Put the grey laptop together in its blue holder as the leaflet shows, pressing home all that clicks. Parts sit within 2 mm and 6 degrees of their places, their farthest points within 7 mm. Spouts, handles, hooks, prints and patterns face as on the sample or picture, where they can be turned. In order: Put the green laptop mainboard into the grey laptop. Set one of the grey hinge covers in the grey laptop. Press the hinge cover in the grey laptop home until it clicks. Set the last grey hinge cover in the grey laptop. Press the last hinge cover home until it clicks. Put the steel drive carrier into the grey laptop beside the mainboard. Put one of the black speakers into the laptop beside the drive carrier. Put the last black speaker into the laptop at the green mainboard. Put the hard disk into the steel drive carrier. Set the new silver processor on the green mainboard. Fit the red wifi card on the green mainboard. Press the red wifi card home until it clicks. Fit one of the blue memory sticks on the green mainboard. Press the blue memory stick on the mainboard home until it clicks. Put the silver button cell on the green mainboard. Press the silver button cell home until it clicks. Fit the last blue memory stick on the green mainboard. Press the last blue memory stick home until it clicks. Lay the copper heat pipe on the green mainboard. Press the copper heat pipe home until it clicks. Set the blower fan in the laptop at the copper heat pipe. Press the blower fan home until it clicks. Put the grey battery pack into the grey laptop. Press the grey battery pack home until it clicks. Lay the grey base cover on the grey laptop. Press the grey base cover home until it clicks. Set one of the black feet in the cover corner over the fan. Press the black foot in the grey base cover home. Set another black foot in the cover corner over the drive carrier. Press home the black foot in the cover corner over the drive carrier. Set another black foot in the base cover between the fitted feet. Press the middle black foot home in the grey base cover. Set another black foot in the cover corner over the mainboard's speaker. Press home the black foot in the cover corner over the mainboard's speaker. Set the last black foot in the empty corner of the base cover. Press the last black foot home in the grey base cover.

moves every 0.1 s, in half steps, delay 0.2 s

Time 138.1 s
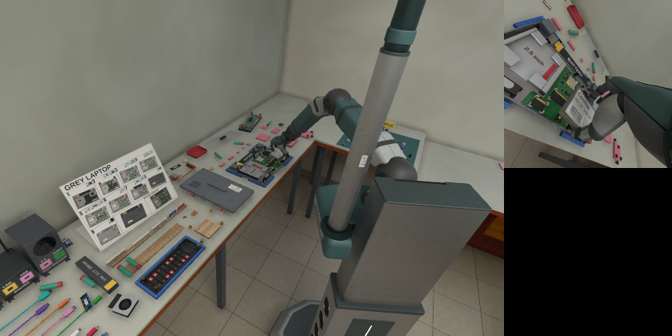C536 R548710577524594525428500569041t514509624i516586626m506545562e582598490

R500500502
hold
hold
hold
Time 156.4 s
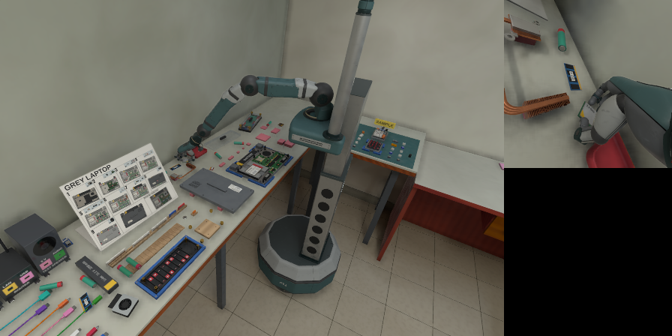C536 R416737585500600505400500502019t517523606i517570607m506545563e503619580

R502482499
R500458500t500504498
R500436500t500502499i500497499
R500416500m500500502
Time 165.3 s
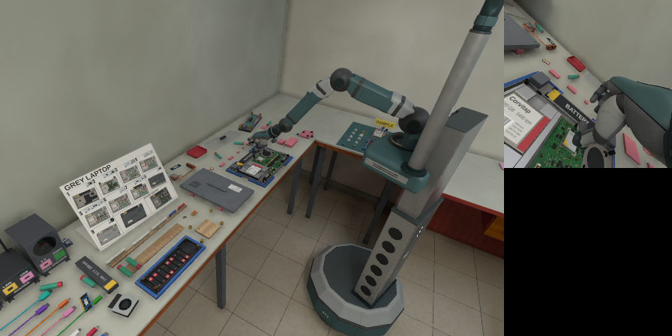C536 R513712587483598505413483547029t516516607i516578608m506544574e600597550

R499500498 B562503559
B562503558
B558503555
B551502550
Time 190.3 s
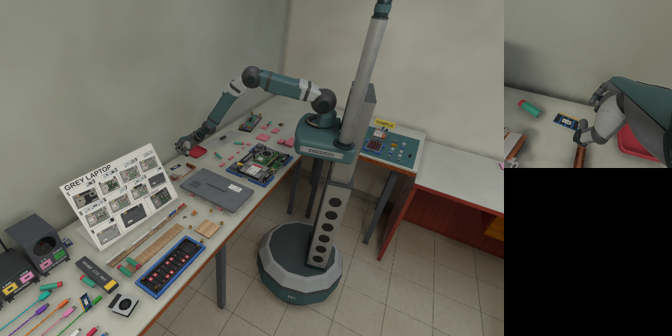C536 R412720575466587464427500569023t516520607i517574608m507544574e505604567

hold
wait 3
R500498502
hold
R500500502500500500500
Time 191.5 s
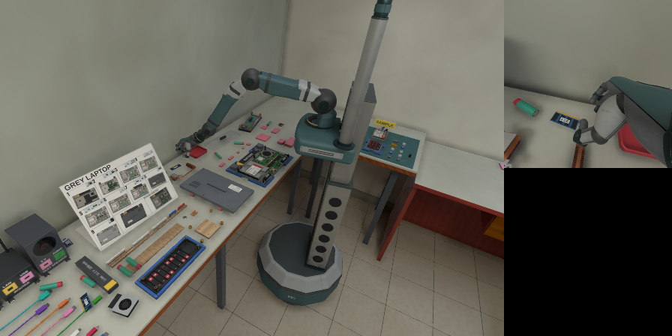C536 R412722576465587464428500569023t516520607i517574608m507544574e505607568

R468550463500494500500
R477540472500494502500
R486530483
R493526491
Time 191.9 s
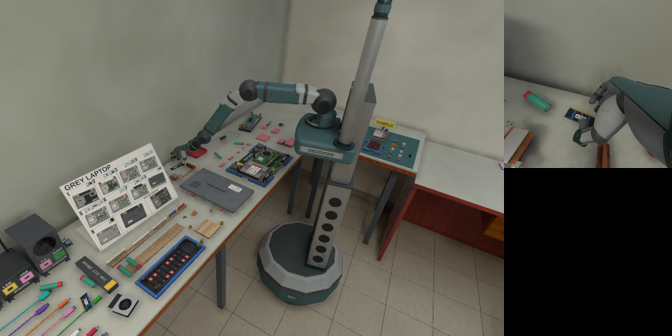C536 R405732569468587462425500566023t516520607i517574608m507544574e503619564

R498524496
R498514500500500500500
hold
hold
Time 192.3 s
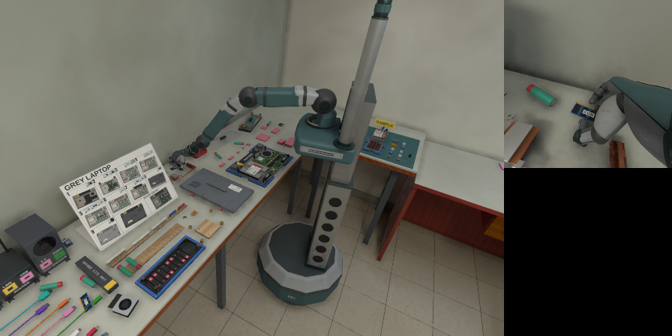C536 R404737567467587462424500565023t517520606i517574608m507544574e503626563

Rt500505500i500495500
hold
Ri500495500
Ri501495500
Ri500495500
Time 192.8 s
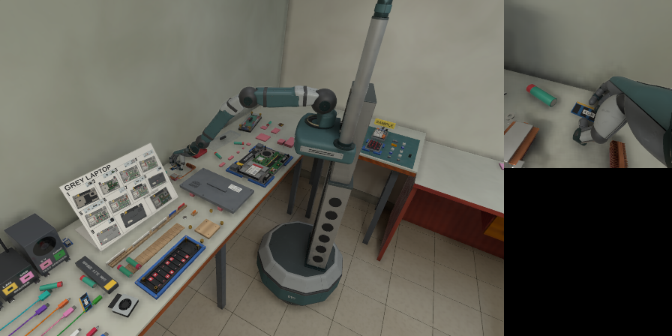C536 R404737567467587462424500565019t517523606i517570607m507544574e503627563

Rt499502500i500495500
Rt499503500i500495500
Rt499500500i500499500
Rt499502499i500498499m500500499
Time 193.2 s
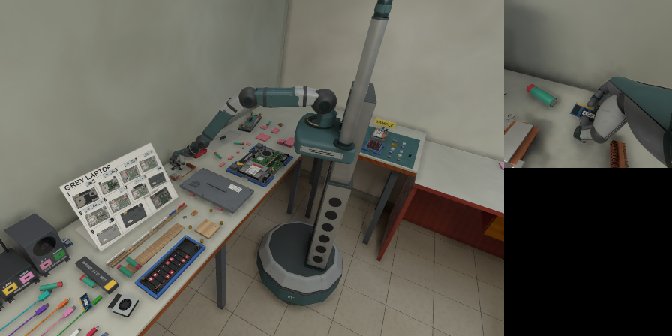C536 R404737567467587462424500565014t518525607i518565608m507544574e503627563

Rt500504498i501496498m500500497
Rt500505498i501495498
Rm500500497
Rt499504498m500500497
Rm500500497
hold
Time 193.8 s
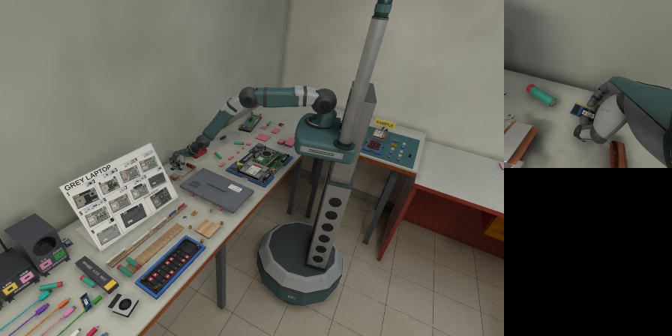C536 R404737567467587462424500565013t518526607i518565608m507544570e503627563

Rm500500497
R500502500506494495500
R500502500511488491500
R500502498517482488500m500500497
R500502498521476486500
R500502498522474484500
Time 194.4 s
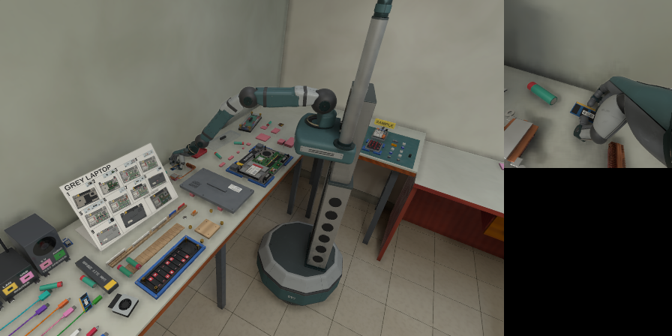C536 R404737567471589464421500562013t519526607i518565608m507544566e503627563

R500502498521472486500m500501498
R500502498521472488500
R500504498521470490500
R500504498521470492500
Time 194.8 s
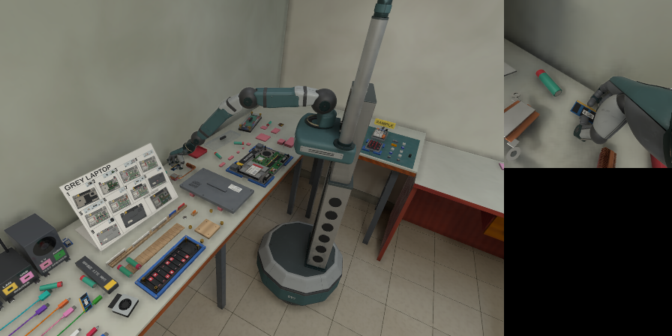C536 R404737567486596475411500546013t519526607i518565608m507544564e503628563

R502504498521470494500
R502504498520472494500
R500504498518476494500
R500502498514482497500
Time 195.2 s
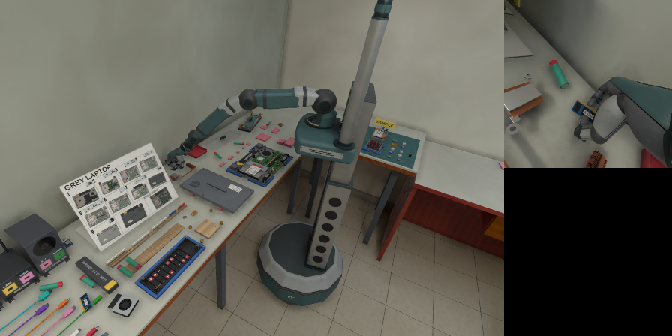C536 R405737567496599488404499526014t518526607i518566608m507545563e503629562

R502498498508488499500
R502490500
R500478500t499503498
R500454500t498501499i500496498
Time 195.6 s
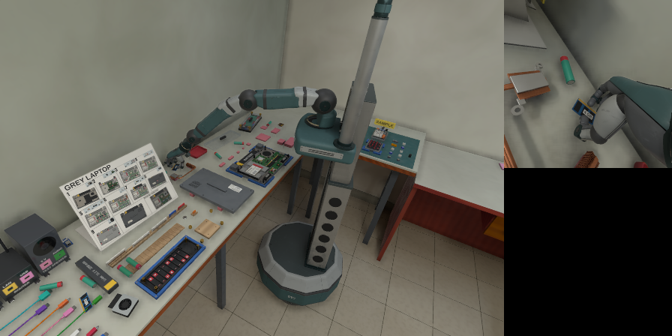C536 R405737567500600498401500513014t518526607i518566608m507545563e503629561

R500432500t499500499m500500502
R500416500i501496498m500500503
R500412500
R500426500
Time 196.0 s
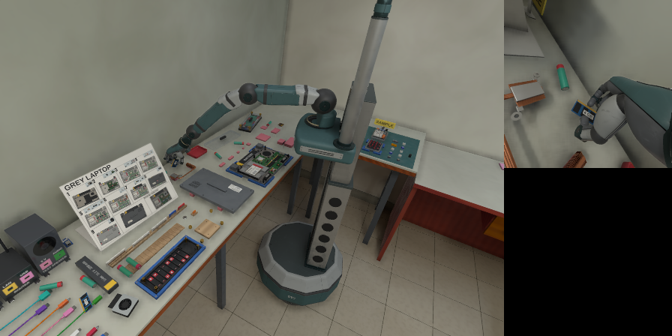C536 R405728567499600498401499512014t517526607i517565608m507545563e502620561

R500448500i500497499m500499501
R500474500
hold
hold
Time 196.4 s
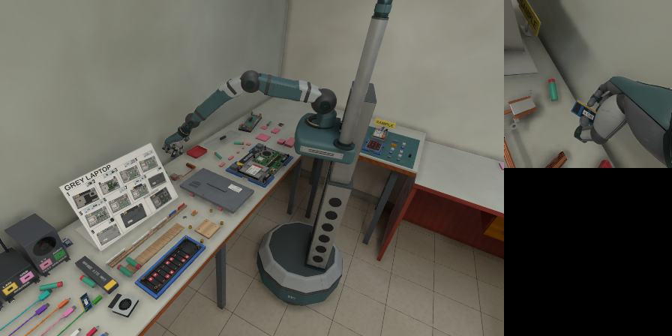C536 R405713567499600498401499512014t517526607i518565608m507544566e504607561

hold
B497500501
B488500503
B475500506
B463500509
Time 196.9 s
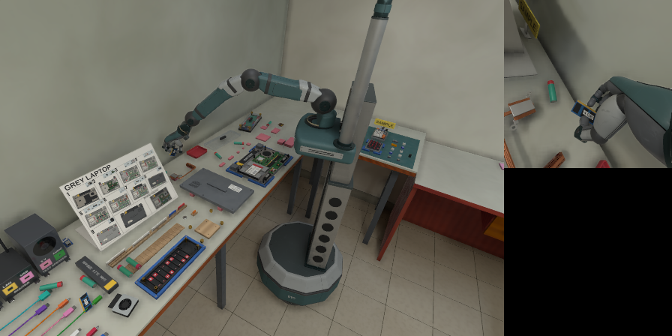C536 R405712567500600498401500512014t517526607i517565608m507544566e504606561

B452499513
B444499515
B438499515
B436499514
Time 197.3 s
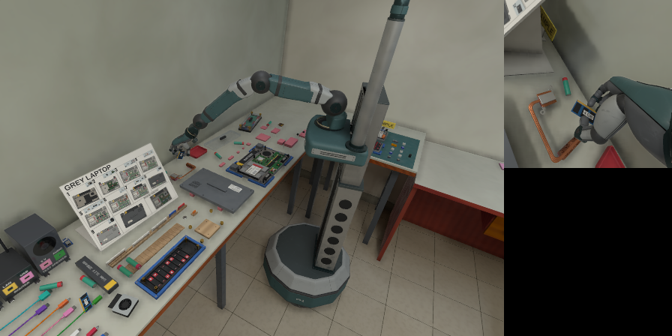C536 R418712558500600498401500510014t517526607i517565608m507544566e518606555

B436499515
B439499514
B445499512
B453499510
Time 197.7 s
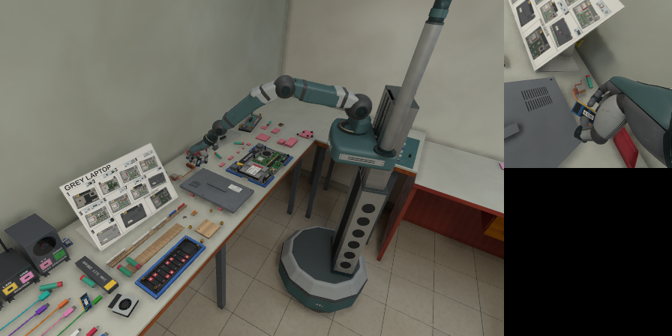C536 R444712543500600498400500506014t517526607i517565608m507544566e544606544

B464500507
B477500505
B490500503
hold
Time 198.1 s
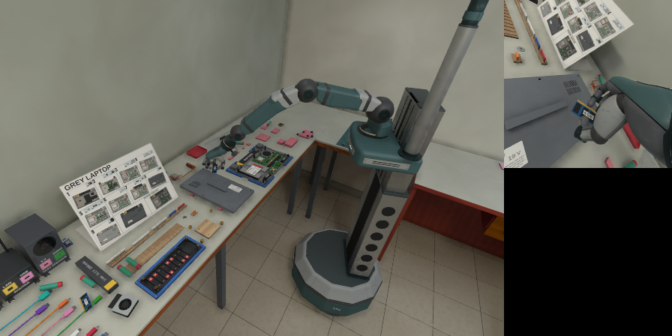C536 R464711533499600498400499503014t517526607i517565608m507544566e563606537

hold
hold
hold
hold
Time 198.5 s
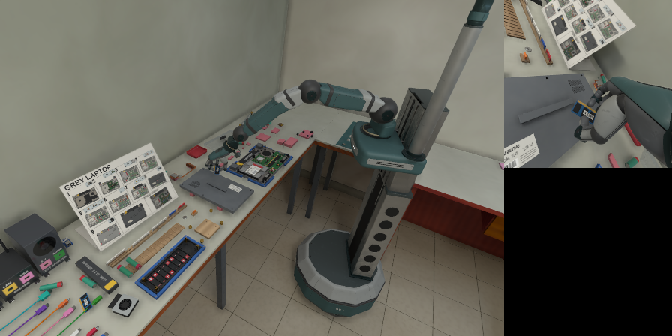C536 R466712531500600498400500502014t517526607i517565608m507544566e566606536

hold
R522500516498504500500
R548500532498508500500
R572498548496512500500
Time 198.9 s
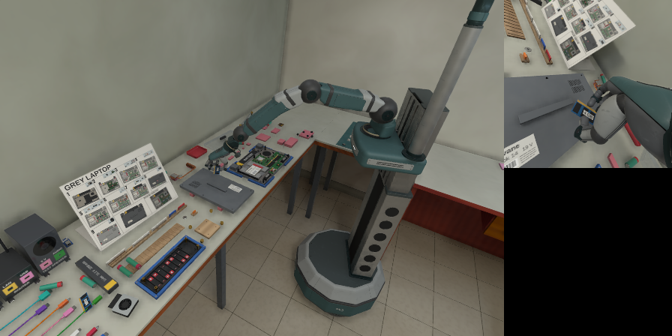C536 R466712531500600498400500502014t517526607i517565608m507544566e566606536

R588500561496516500500
R594500565496518500500
R596500565496518498500t501502499
R594500565496520498500t501503499i501496499m500501499
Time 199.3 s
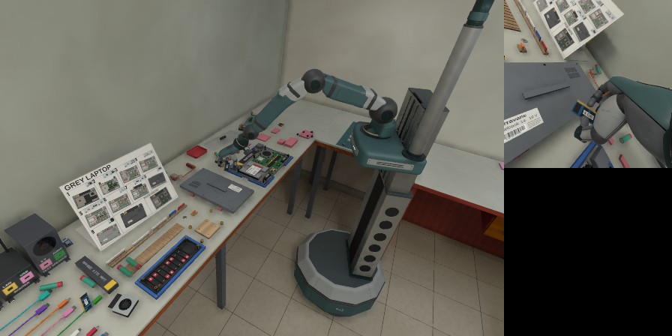C536 R480712540499600496401499511014t517526607i517565608m507544566e569594540

R594500567496520498500i501495498m500501498
R596500567496522500500t500504498
R596500567496522500500m500500498
R596500567496524500500
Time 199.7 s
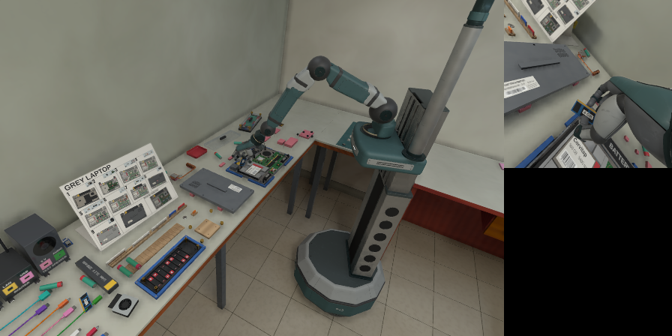C536 R500712554498600493403500525014t518526607i518565608m507545565e574584547

R594502567496524500500
R594508567496526500500i501494497
R592516565496526500500
R578540556496522500500
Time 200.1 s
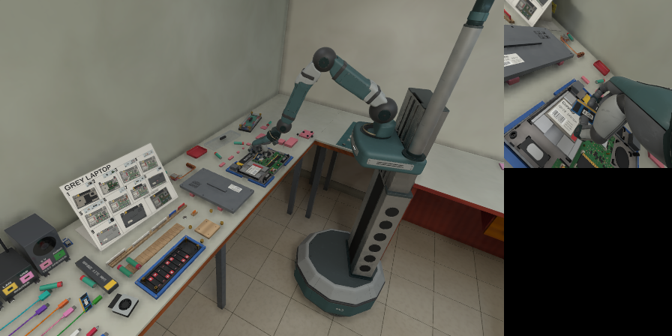C536 R520712567496599490409500541014t518526607i518566608m507545563e580577555

R560562544498518500500
R536564526t499503498i501495498m500501499
R516550512500504498500t499501499i500496499
R504528504t499500499i500497499m500500501
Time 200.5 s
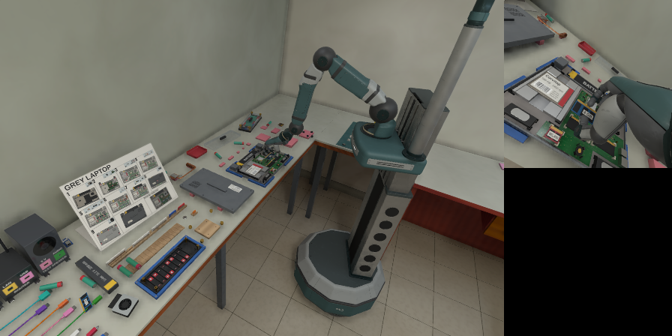C536 R536720578493599488417501555014t518526607i518565608m507545563e581581565

Rm500499503
hold
Rm500499502
R500502500
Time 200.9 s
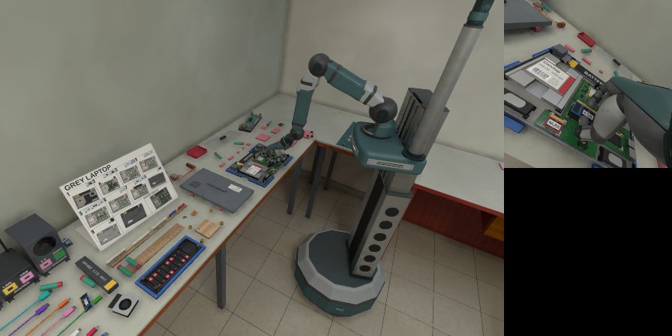C536 R538727579494599488418502557014t518526607i517565608m507545564e579587567

R500514502
R498524502
R498524502500498500500
R500518500
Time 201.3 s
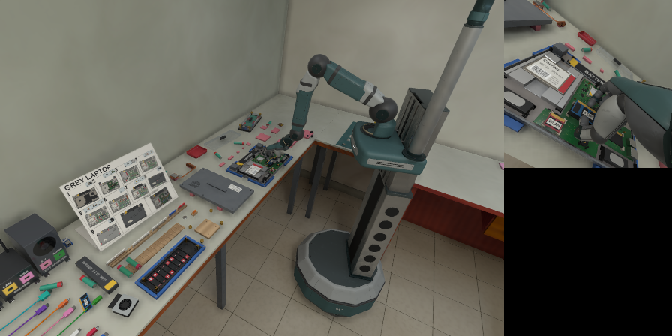C536 R538729579494599488418502557014t518526607i517565608m507544566e578588568

R500510500
R500504500500500500500
hold
hold
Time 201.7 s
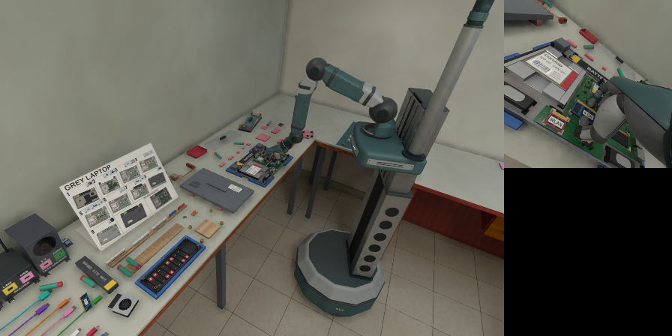C536 R538732579494599488417502556014t518526607i517565608m507544566e577592568

Ri500499499
Rt499500500i500499500
Rt500498500i500502500
Rt500495501i500505500
Rt500495500i499507500m500500502
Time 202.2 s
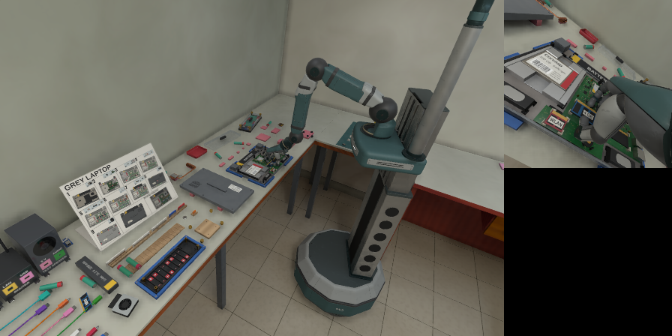C536 R538732579494599488417502556014t517525607i517565608m507544566e577592568

Rt499498500m500500505
Rm500500506
Rm500500505
Rm500500504
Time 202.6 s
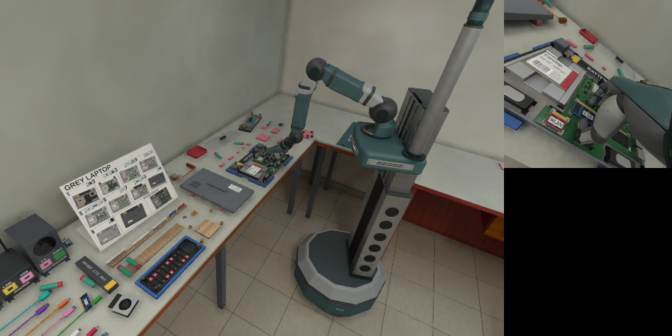C536 R538732579494599488417502556022t517521607i517572608m507544569e577592568

hold
hold
R500494500
R500488500t501505500i501495500
R502486502
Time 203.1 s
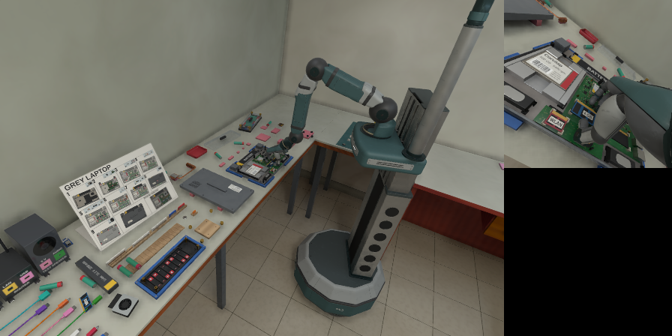C536 R538732579494599488417502556021t516521607i517572608m507543574e577592568

R502488502502498498500i501495500
R502488502i500495500
R502488500502498500500t500502500i500495500
R502490500502498500500i500495500
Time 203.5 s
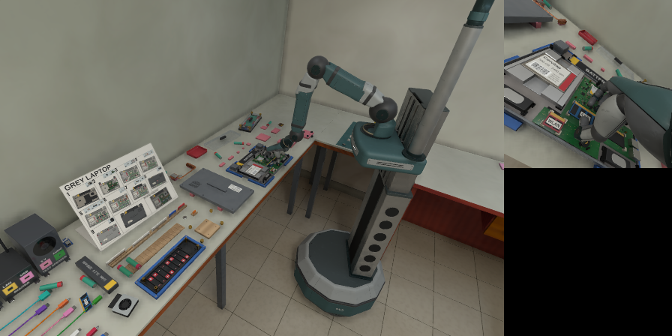C536 R538729580495599489417502556015t517526607i518567608m507544574e578590568

R502492502502496498500t500503500i501495500
R502498502502496498500t500504500i500495500
R502504502502496500500i500495500
R502508502502498500500t500504500i500495500
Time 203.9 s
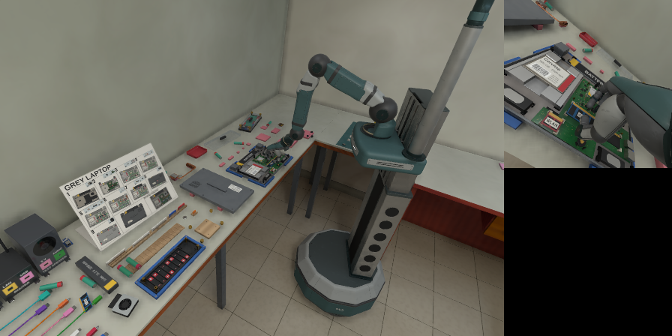C536 R539727580495599490416502554009t517528607i518562608m507544574e579587568

R502510502502498500500t501504500i501495500
R502512502502498498500i501495499
R502512502502498498500t500504499i500495499
R500516500t500504499
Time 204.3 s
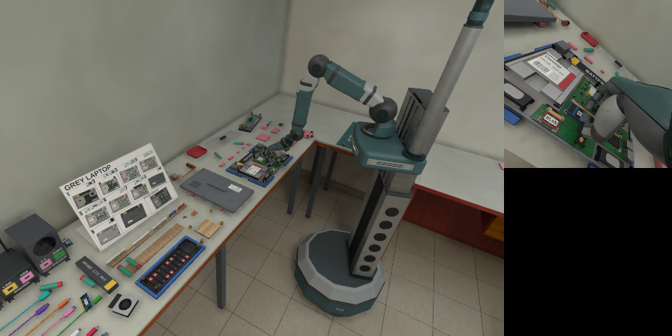C536 R539729580496600492415501552002t517533607i519556608m507544574e578589568

R500520500i500498500
R500522500t500503500
R502524498500500500500t500503501
R502532498t500503501
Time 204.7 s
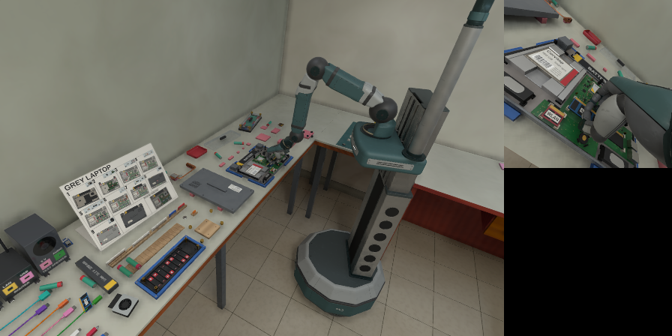C536 R539732581497600492414501551000t518537606i519551607m507544574e577592569

R502538498
R502538498
R502538498
hold
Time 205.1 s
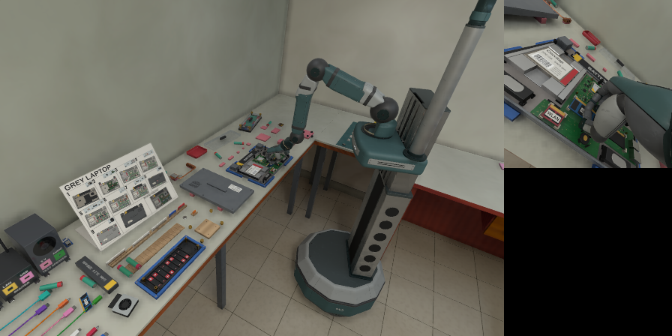C536 R539732581495600493414500552000t518539604i520551605m507544574e577593569

Rt500497503i499503503
R502532498t500498502
R500510500t500495503i499506503
R500478502t500492503i498513504
R506436504t499487504i497517504
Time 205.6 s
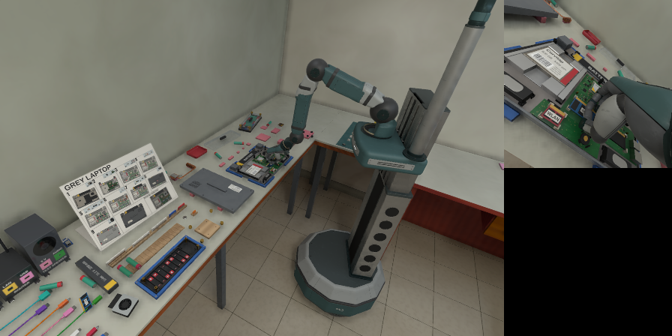C536 R539733581496600492414500552000t518539603i520551604m507544574e577593569

R520404510500504500500t499491501i498513501
R550412524498512502500t499493501
R570438540498520502500
R572468566498528502500i500501500
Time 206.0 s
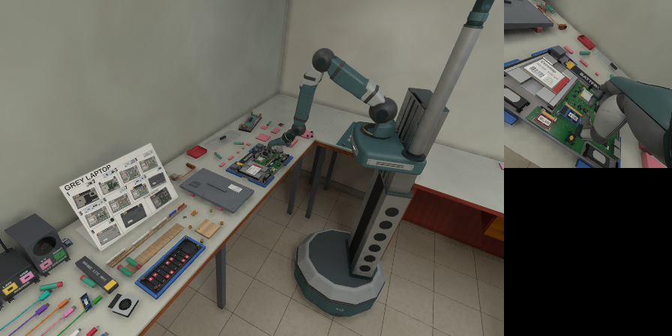C536 R542719582496600492415501553013t517527606i517567608m507544574e582582568

R565488586498532502500
R565498596498534502500
R569500596498534502500
R575502592498534502500
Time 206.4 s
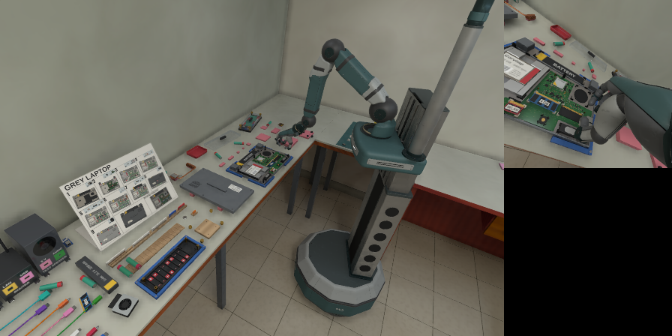C536 R556712597492599492428500570016t517525607i517569607m507544574e592573575

R579502588498534502500
R584502584500534502500
R590500583500534502500
R594500577500534502500
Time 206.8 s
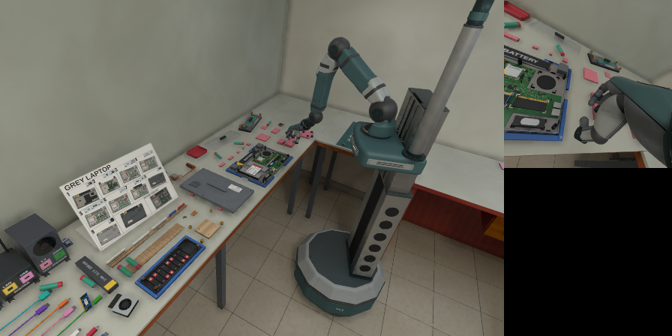C536 R571713615488599492448501585016t517525607i517569607m507544574e602573586

R596500571500532502500
R602502563500532502500
R604500559500532502500
R608500553500534502500
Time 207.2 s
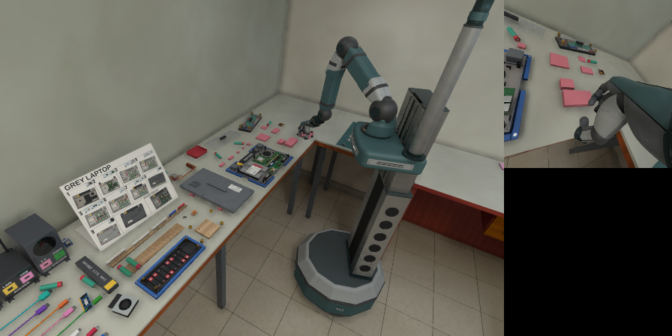C536 R590712631485599495470500595016t517525607i517569607m507544574e614573596

R610500549500534502500
R612500541500532502500
R614500537502532502500
R616500531502532502500
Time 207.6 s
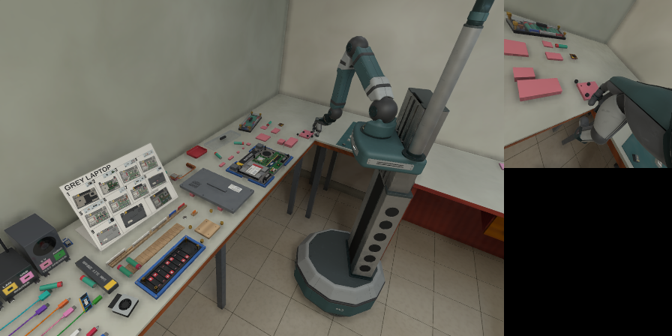C536 R611712641482598499494500600016t517525607i517569607m507544574e628574602

R616500523500532502500
R618500517500534502500
R620500511502534502500
R620500503502534502500
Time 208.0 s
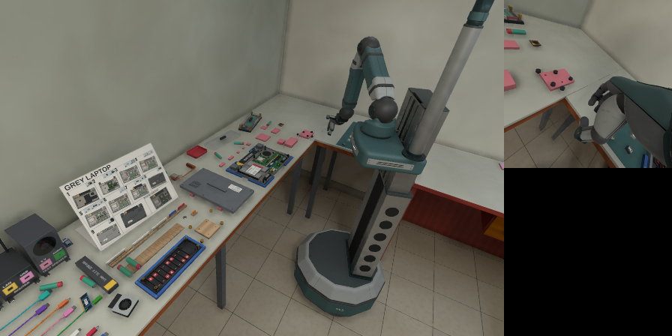C536 R635712647480598503519500598016t517525607i517569607m507544574e642574606

R618502497502534502500
R618502491502534502500
R618500489502534502500
R612500501502530502500
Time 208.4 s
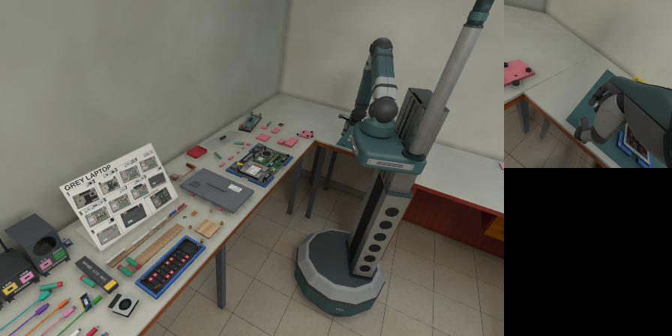C536 R659713648479597510542500591016t517525607i517569607m507544574e658574606

R602500515502526502500
R580502520500520502500
R558500518500512500500
R532500510500506500500
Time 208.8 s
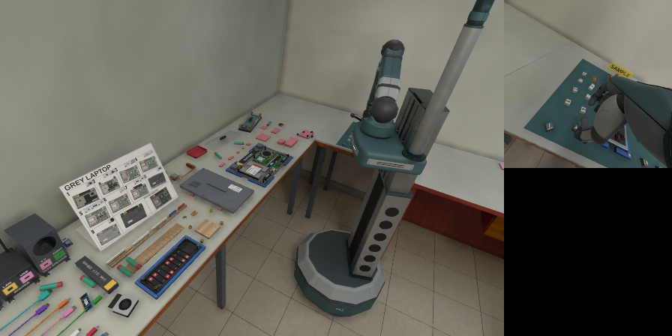C536 R681713649480597515561500580016t517525607i517569607m507544574e671575603

hold
hold
hold
hold
hold
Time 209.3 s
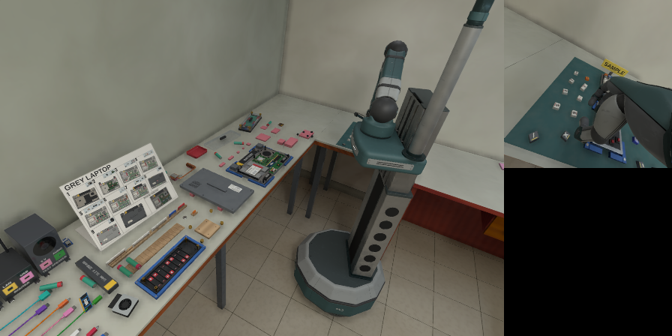C536 R686713651480597516564500577016t517525607i517569607m507544574e675576603

R502500498
hold
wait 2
B500500502
B500500509
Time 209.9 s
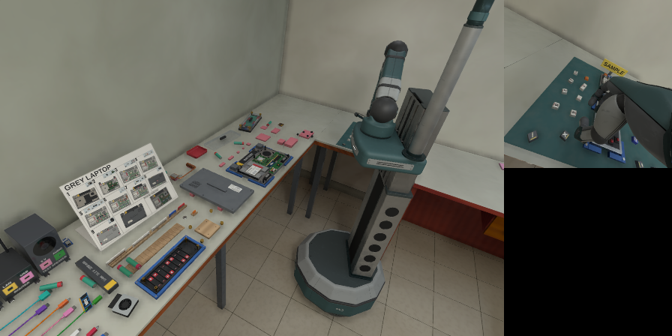C536 R686713651480597516564500577016t517525607i517569607m507544574e675576603

B500500519
B500500529
R498498500 B500500538
B500500547
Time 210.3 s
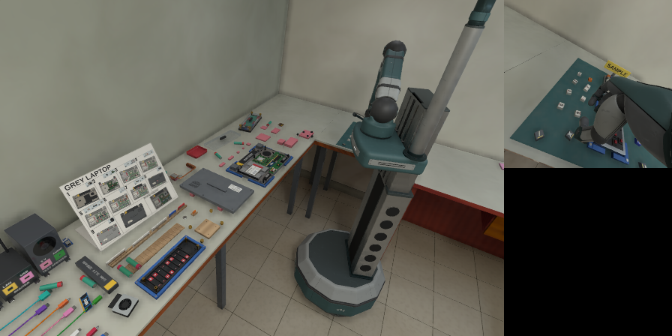C536 R682713652480597515561500579016t517525607i517569607m507544574e673576603

R498500500 B500500555
B500500562
B500500568
B500500573
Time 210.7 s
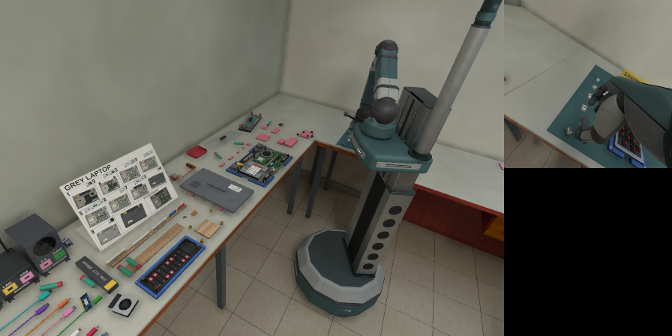C536 R664713653478597512549500587016t517525607i517569607m507544574e664576603

B500500577
B500500581
B500500583
R498500499 B500500583
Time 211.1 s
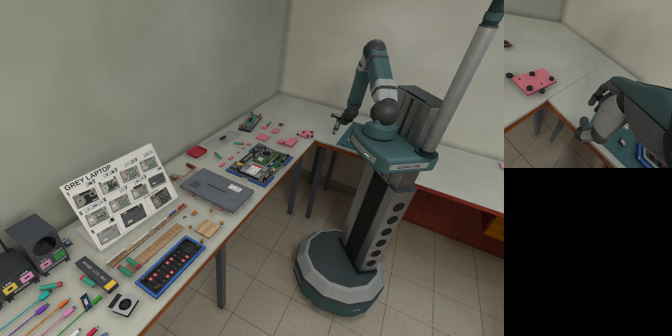C536 R638713650475597507529500596016t517525607i517569607m507544574e649576602

B500500583
B500500581
B500500578
B500500573
